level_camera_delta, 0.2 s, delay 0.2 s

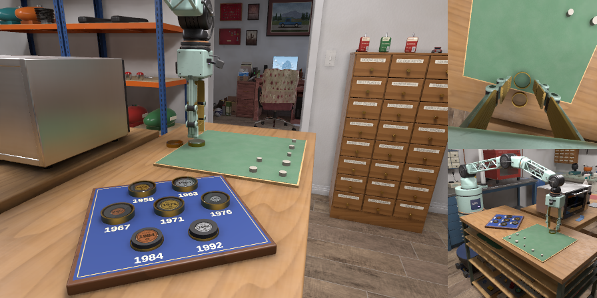R -85 227 903, 0 100 -1, -19 -1 -98, 66. Base. Camera 1155, 1 31 95, 100 -2 0

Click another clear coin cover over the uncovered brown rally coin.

R500503500500500500500
